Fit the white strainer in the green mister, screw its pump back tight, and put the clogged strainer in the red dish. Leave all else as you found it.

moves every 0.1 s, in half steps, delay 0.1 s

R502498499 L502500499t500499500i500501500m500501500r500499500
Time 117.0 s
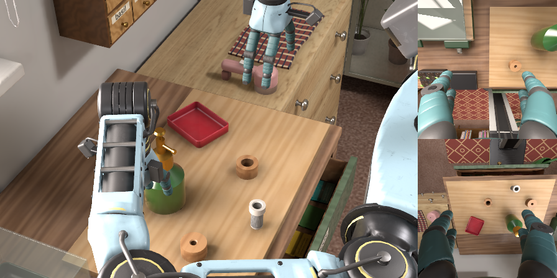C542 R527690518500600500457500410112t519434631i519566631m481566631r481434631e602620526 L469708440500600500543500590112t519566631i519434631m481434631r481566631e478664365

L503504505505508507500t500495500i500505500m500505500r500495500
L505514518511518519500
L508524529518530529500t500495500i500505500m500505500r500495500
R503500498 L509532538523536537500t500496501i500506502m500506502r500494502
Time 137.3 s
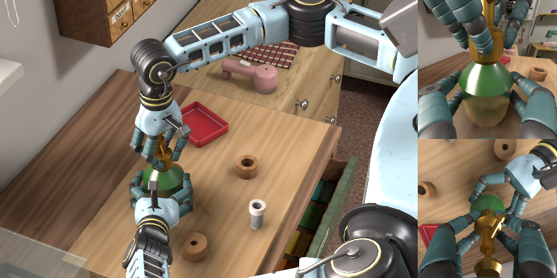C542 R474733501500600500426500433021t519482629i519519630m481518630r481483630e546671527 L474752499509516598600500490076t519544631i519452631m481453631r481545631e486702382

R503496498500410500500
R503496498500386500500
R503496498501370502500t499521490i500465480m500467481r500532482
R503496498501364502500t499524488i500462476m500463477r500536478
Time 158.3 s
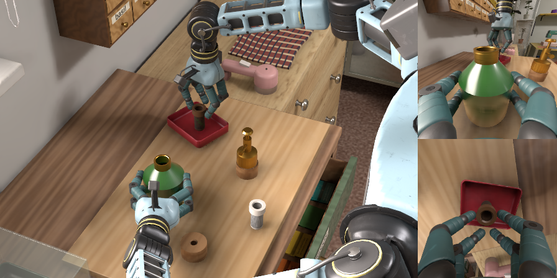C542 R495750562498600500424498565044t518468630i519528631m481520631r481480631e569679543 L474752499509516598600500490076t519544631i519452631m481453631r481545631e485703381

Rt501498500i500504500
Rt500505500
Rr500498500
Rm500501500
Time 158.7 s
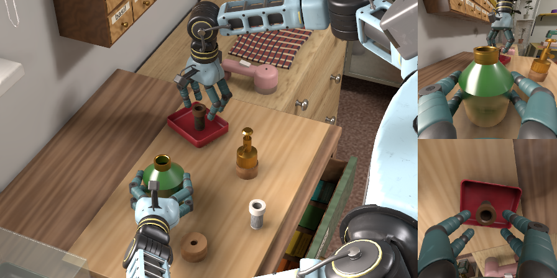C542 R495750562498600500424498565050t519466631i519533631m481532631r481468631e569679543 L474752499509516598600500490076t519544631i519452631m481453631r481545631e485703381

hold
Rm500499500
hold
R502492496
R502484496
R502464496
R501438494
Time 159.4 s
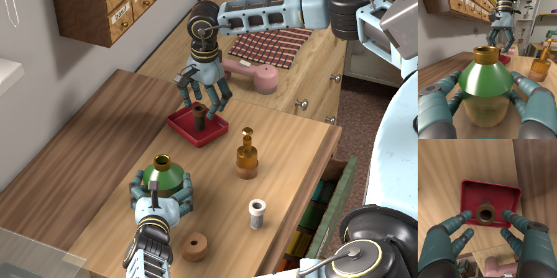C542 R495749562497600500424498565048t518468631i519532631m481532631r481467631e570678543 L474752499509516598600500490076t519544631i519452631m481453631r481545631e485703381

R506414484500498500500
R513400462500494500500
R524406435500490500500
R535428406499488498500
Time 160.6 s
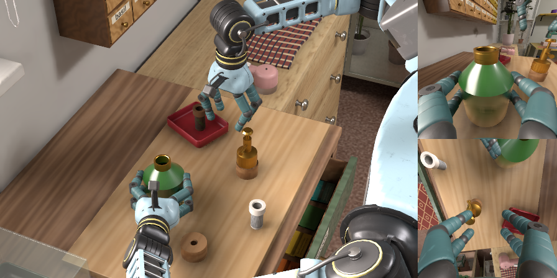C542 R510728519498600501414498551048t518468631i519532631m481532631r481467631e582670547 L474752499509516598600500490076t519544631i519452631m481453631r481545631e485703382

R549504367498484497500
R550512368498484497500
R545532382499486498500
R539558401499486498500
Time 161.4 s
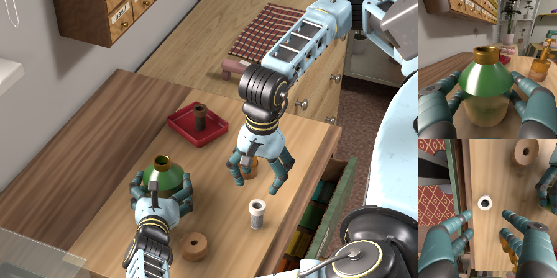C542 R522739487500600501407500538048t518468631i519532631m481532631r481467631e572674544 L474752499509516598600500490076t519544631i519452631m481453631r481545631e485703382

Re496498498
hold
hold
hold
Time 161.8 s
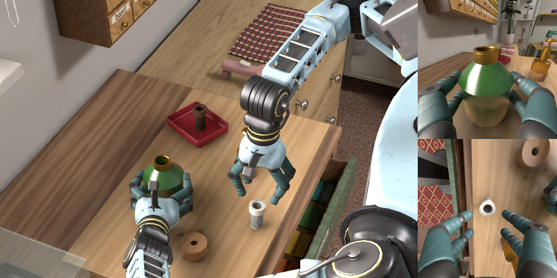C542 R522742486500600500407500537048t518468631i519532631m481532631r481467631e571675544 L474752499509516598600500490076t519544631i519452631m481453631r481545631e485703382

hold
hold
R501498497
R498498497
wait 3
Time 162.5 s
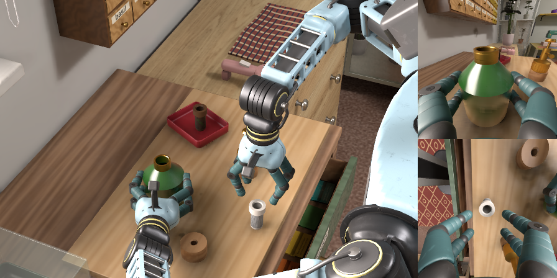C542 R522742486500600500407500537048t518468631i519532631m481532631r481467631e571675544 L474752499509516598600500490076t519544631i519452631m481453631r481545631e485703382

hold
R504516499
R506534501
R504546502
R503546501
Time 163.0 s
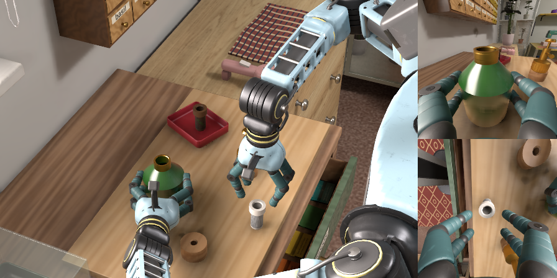C542 R522746486500600500407500537048t518468631i519532631m481532631r481467631e571677543 L474752499509516598600500490076t519544631i519452631m481453631r481545631e485703382

R502532499
hold
hold
hold
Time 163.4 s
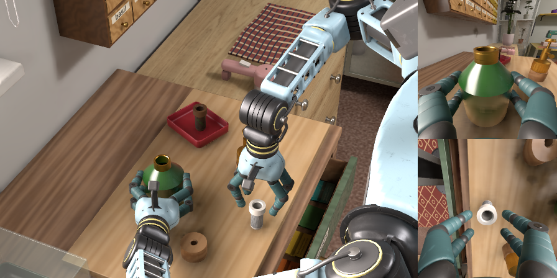C542 R522751487500600500407500537048t518468631i519532631m481532631r481467631e571679543 L474752499509516598600500490076t519544631i519452631m481453631r481545631e485703382

hold
Rt500512500i500488500m500488500r500512500
hold
Rt500512500i500488500m500488500r500512500
Rt500504499i500494498m500494498r500506498
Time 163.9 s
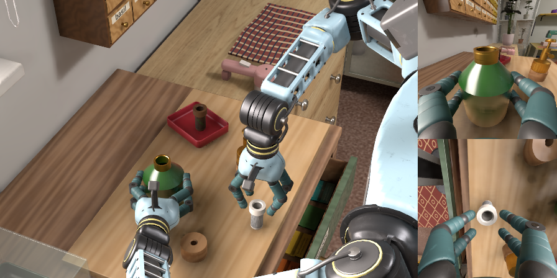C542 R522751487500600500407500537030t518477631i519524631m481523631r481476631e571679543 L474752499509516598600500490076t519544631i519452631m481453631r481545631e485703382

Rt500513495i500479492m500479492r500520492
Rt500524488i500462479m500465480r500535480
Rt500531483i500455470m500460472r500540473
Rt500529485m500473480r500527481
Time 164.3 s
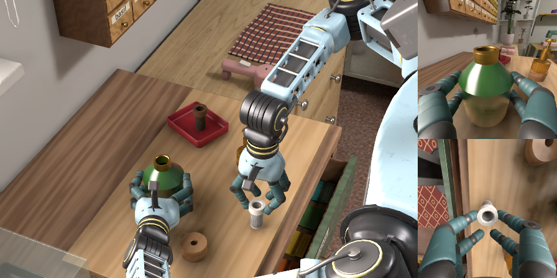C542 R522751487500600500407500537025t518481630i519521631m481505625r481494625e571679543 L474752499509516598600500490076t519544631i519452631m481453631r481545631e485703382

Rt500530485i500454469m500473480r500527481
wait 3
R502490499
R502476499
R497450499500498500500
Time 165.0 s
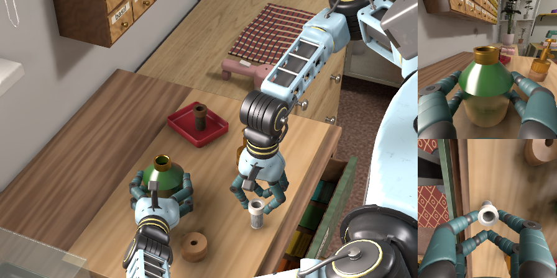C542 R522750487500600500407500537024t518481629i519521631m481505625r481495625e571678543 L474752499509516598600500490076t519544631i519452631m481453631r481545631e485703382

R489424502500494500500
R476404507500492500500
R457396515500488500500
R437400524502486499500
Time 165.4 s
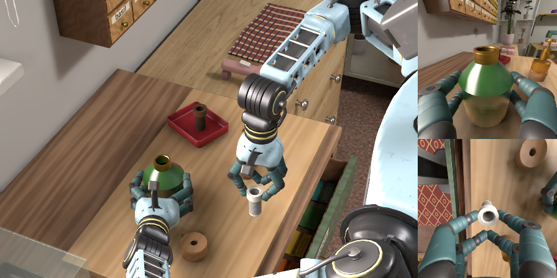C542 R520738488500600500406500534024t518481629i519521631m481505625r481495625e571673544 L474752499509516598600500490076t519544631i519452631m481453631r481545631e485703382

R418412529502486499500
R406426536500486500500
R398438539500486500500
R393442539501486502500e446474467
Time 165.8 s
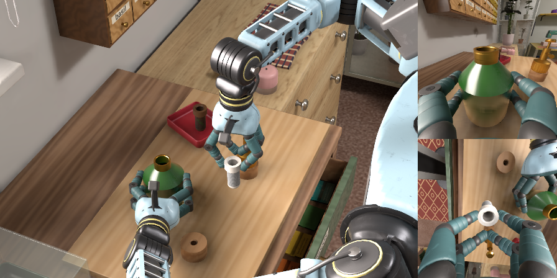C542 R506724493501600499403501526024t518481629i519521631m481505625r481495625e564668540 L474752499509516598600500490076t519544631i519452631m481453631r481545631e485703382

R392446540501486502500e441474460
R392448540502486503500
R393454542501486502500
R404470537502488503500
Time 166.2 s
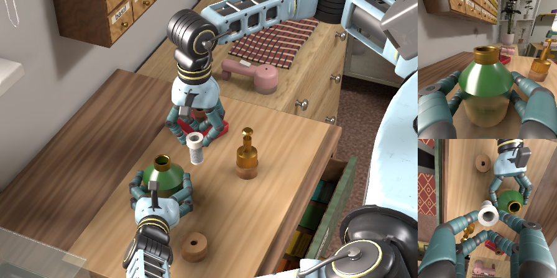C542 R488715500501600499402501518024t518481629i519521631m481505625r481495625e554664533 L474752499509516598600500491076t519544631i519452631m481453631r481545631e485703381

R424496530
R450520520502496503500
R474538511i500453468
R491538504
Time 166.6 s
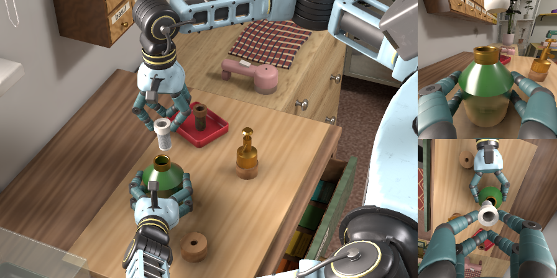C542 R476714505501600499401501514024t518481629i519521631m481505625r481495625e548665528 L474752499509516598600500490076t519544631i519452631m481453631r481545631e485703381

R500526500
hold
hold
R502500499
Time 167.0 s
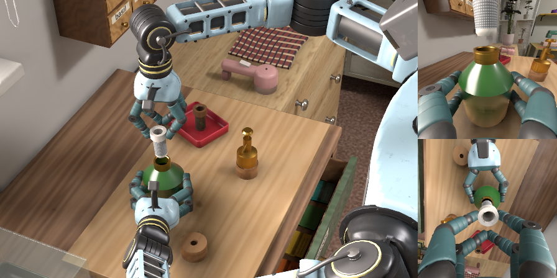C542 R475718505500600500401500514024t518481629i519521631m481505625r481495625e548666528 L474752499509516598600500490076t519544631i519452631m481453631r481545631e485703381

hold
R502500499
R504510499499500503500
R506524498500500507500
R507534500
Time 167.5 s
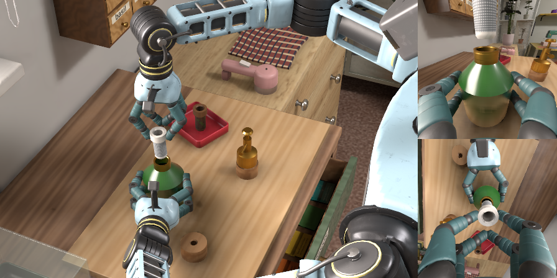C542 R475720505499600500401499513024t518481629i519521631m481505625r481495625e549667529 L474752499509516598600500490076t519544631i519452631m481453631r481545631e485703381

R504540499
R504542499
R503544498
R503544498
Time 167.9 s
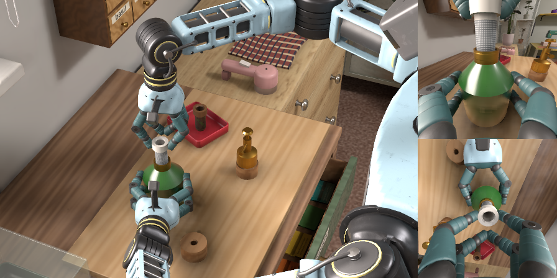C542 R475727505497600500401497514024t518481629i519521631m481505625r481495625e550670530 L474752499509516598600500490076t519544631i519452631m481453631r481545631e485703381

R502544499
R502536499
R502528499
R503516498
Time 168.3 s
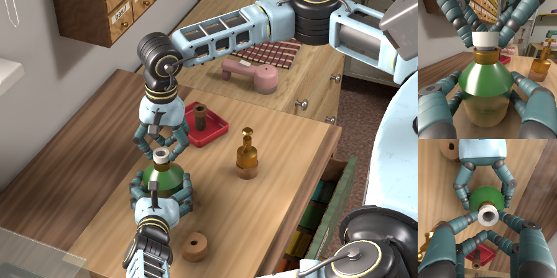C542 R475734505497600500401497514024t518481629i519521631m481505625r481495625e550673530 L474752499509516598600500490076t519544631i519452631m481453631r481545631e485703381

hold
hold
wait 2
R502500499500500500500
hold
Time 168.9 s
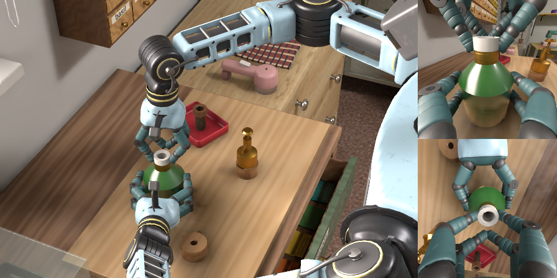C542 R475734505497600499401497513024t518481629i519521631m481505625r481495625e550673530 L474752499509516598600500490076t519544631i519452631m481453631r481545631e485703382

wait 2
R502498499
hold
Rt500529486i500453467
Rm500474480r500525481
Rt500521491i500464480m500482487r500518487
Rt500507498i500488496m500496497r500503497
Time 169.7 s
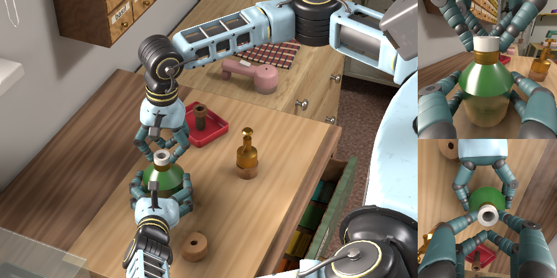C542 R475734505497600500401497513024t518481629i519521631m481505625r481495625e550673530 L474752499509516598600500490076t519544631i519452631m481453631r481545631e485703381

Rt500499500i500502500m500505500r500495500
Rt500497500i500504500m500507501r500493501
Rt500495500i500505500m500510501r500490501
Rt500481501i500517500m500526505r500475505
Rm500526505r500475505
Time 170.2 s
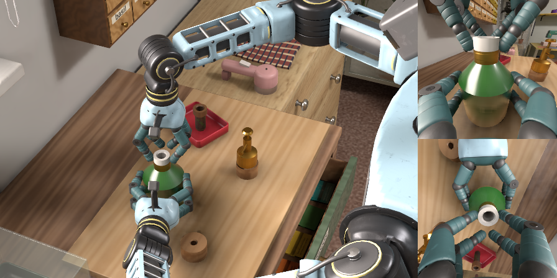C542 R475734505497600500401497513033t518477630i519526631m481512626r481487626e550673530 L474752499509516598600500490076t519544631i519452631m481453631r481545631e485703381

Rt500489501i500510500m500522504r500479504 Li500555484m500553484
Rr500488502
Rm500506501r500494501
hold
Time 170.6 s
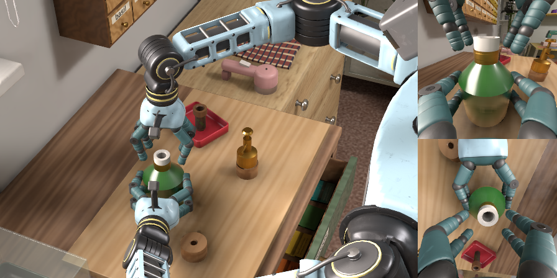C542 R475734505497600500401497513060t518462631i519538631m481536631r481464631e550673530 L474752499509516598600500490076t519544631i519452631m481453631r481545631e485703381

hold
hold
R502488499
R502474499m500499500
R504454499
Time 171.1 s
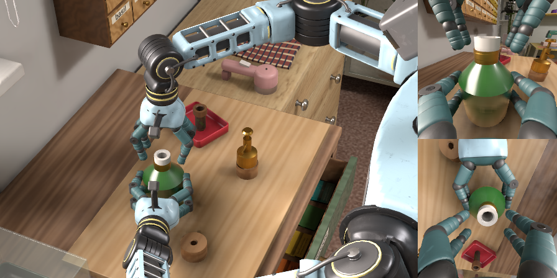C542 R475733505497600500401497513059t518463631i519538631m481538631r481462631e550673530 L474752499509516598600500490076t519544631i519452631m481453631r481545631e485703381

R514442503
R542446512
R572462523502498499500
R600482536501498497500
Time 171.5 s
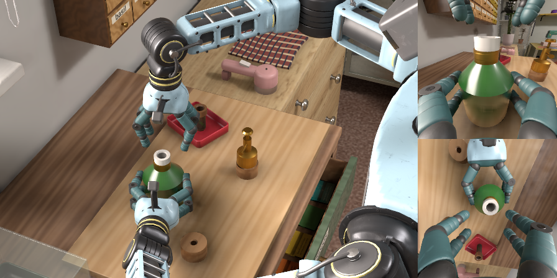C542 R480724507496600500401496513059t518463631i519538631m481538631r481462631e555669534 L474752499509516598600500490076t519544631i519452631m481453631r481545631e485703381

R616498542
R623506544499498496500
R625514545499498496500
R624520543500496493500
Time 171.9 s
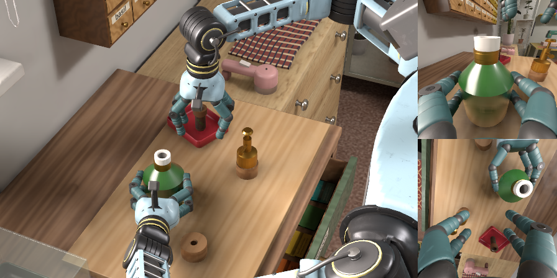C542 R499725515497600500401497512059t518463631i519538631m481537631r481462631e572670544 L474752499509516598600500490076t519544631i519452631m481453631r481545631e485703381

R616528539
R594544530
R565560521
R537574511
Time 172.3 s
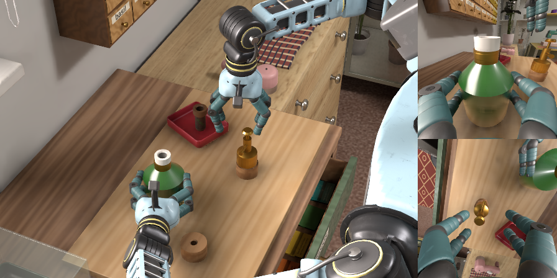C542 R516731521499600500401499510059t518463631i519538631m481537631r481462631e587672548 L475752499509516598600500490076t519544631i519452631m481452631r481545631e485703382

R517578503
R506578498
R502574496e489516498
R502566496
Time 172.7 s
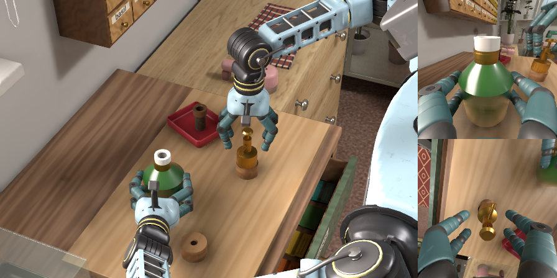C542 R518744521500600500401500511059t518463631i519538631m481537631r481462631e588676548 L474752499509516598600500490076t519544631i519452631m481453631r481545631e485703382

R502556499
R502534499
R502516499
hold
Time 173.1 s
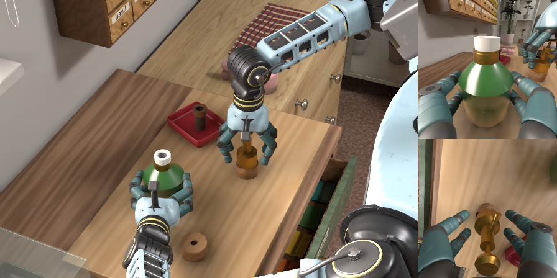C542 R518752521500600500401500511059t518463631i519538631m481537631r481462631e587678548 L474752499509516598600500490076t519544631i519452631m481453631r481545631e485703382

hold
hold
Rt500507500i500493500m500493500r500507500
Rt500512500i500488500m500488500r500512500
Rt500512500i500488500m500488500r500512500
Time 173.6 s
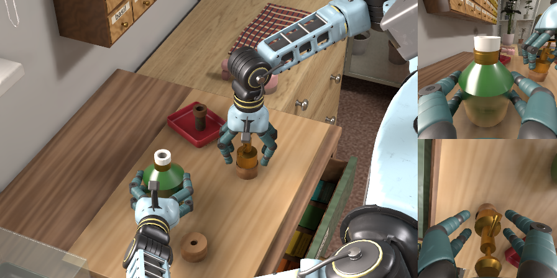C542 R518752521500600500401500511049t518468631i519534631m481533631r481467631e587678548 L474752499509516598600500490076t519544631i519452631m481453631r481545631e485703382

Rt500512500i500488500m500488500r500512500
Rt500512500i500488500m500487500r500512500
Rt500510500i500488500m500489500r500512500
Rt500505500i500495500m500499500r500506500
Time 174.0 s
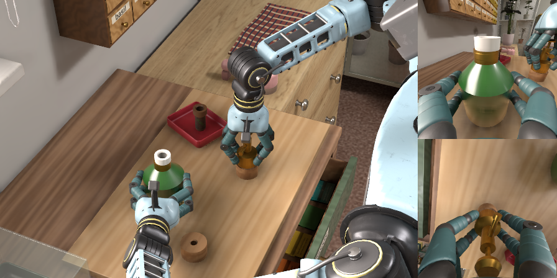C542 R518752521500600500401500511024t518481632i519521631m481522632r481479632e587678548 L474752499509516598600500490076t519544631i519452631m481452631r481545631e485703382

Rt500507497i500490496m500487495r500511496
Rt500519491i500472486m500469484r500529485
Rt500529483i500457472m500454470r500543472
Rt500531482i500456470m500453467r500544469
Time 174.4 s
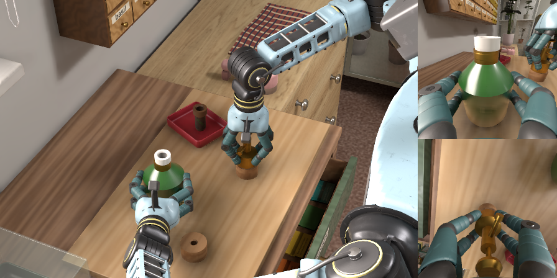C542 R518752521500600500401500511019t519484630i519519630m481520631r481482631e587678548 L474752499509516598600500490076t519544631i519452631m481453631r481545631e485703382

Rt499529483
Rt498528484m500455469
hold
R501494497
R501482497
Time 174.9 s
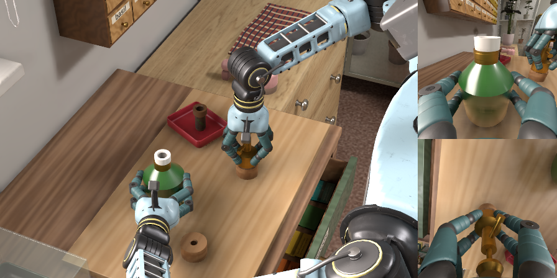C542 R518752521500600500401500511017t520485629i519518630m481519631r481482630e587678548 L474752499509516598600500490076t519544631i519452631m481453631r481545631e485703382

R501464497
R499436496
R493410493500498500500
R474390484500492500500
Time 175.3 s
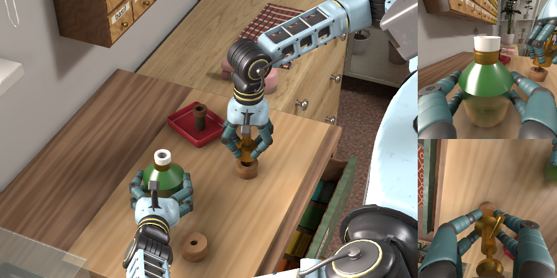C542 R517745521500600500401500511017t520485629i519518630m481519631r481482630e588676548 L474752499509516598600500490076t519544631i519452631m481453631r481545631e485703382

R453386474500488500500
R428396462502484499500
R407412452502484499500
R395426446500484500500
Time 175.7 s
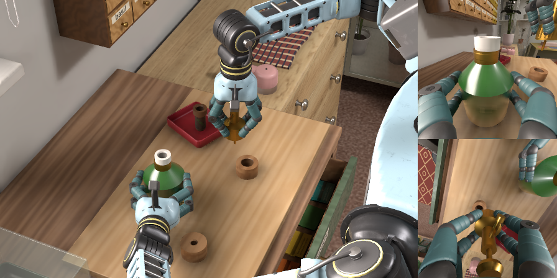C542 R507726516500600500400500503017t520485629i519518630m481519631r481482630e577670546 L474752499509516598600500490076t519544631i519452631m481453631r481545631e485703382

R387436442500484500500e384470448
R386442440500484500500
R384450441501484502500
R391462444501486502500
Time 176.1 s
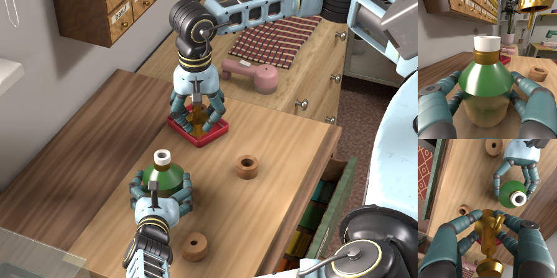C542 R490717508501600500400501495017t520485629i519518630m481519631r481482630e563667539 L474752499509516598600500490076t519544631i519452631m481453631r481545631e485703382

R406480451499488503500
R435506465
R465524480
R488524493
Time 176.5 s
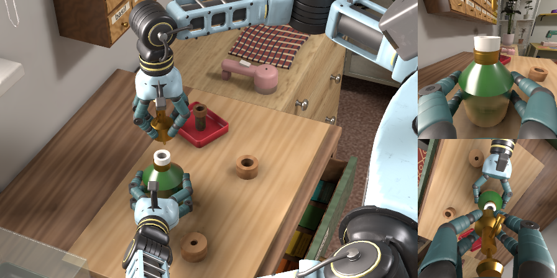C542 R475715501501600499401501488017t520485629i519518630m481519631r481482630e548665527 L474752499509516598600500490076t519544631i519452631m481452631r481545631e485703381

R499514498
R503504501501500502500
hold
hold
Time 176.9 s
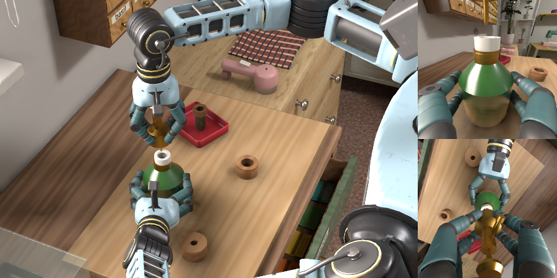C542 R474717501500600500401500488017t520485629i519518630m481519631r481482630e546666526 L474752499509516598600500490076t519544631i519452631m481452631r481545631e485703381

R502500499501500502500
R502510499502500503500
R504522499503500505500
R504532499505500504500
R504536499
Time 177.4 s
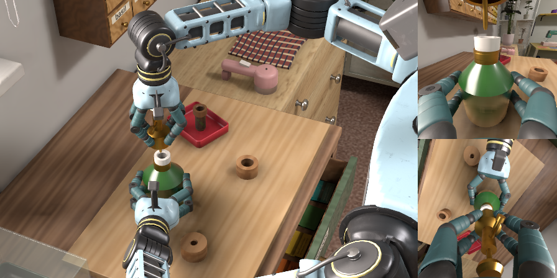C542 R474720501499600501401499488017t520485629i519518630m481519631r481482630e547667527 L474752499509516598600500490076t519544631i519452631m481453631r481545631e485703381

R503538498
R502540499
R502540499
R502538499
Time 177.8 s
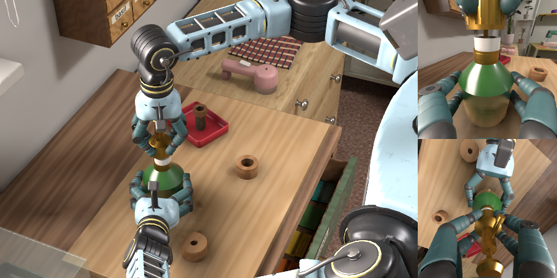C542 R474727501498600502401498488017t520485629i519518630m481519631r481482630e547670527 L474752499509516598600500490076t519544631i519452631m481453631r481545631e485703381

R503532498
R503524498
R503514498
R502506499501504502500
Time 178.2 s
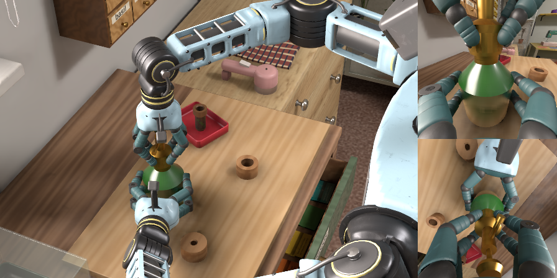C542 R474732501498600502401498488016t520485629i519518630m481519631r481482630e547672527 L474752499509516598600500491076t519544631i519452631m481452631r481544631e485703382

R501504502501528502500
R501504502500558500500
R500504500500594500500
R500504500500620500500
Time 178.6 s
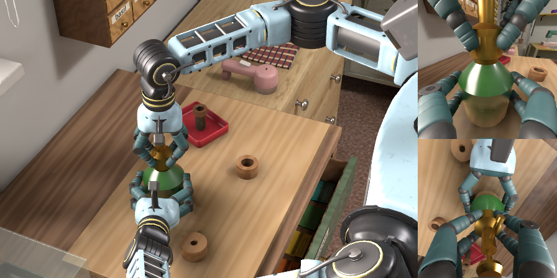C542 R475732501498600503400498507016t520485629i519517630m481519631r481482630e547673527 L474752499509516598600500490076t519544631i519452631m481452631r481544631e485703382

R500504500500636500500
R500504500500644500500
R501504502500646500500
R501504502500646500500e493498493
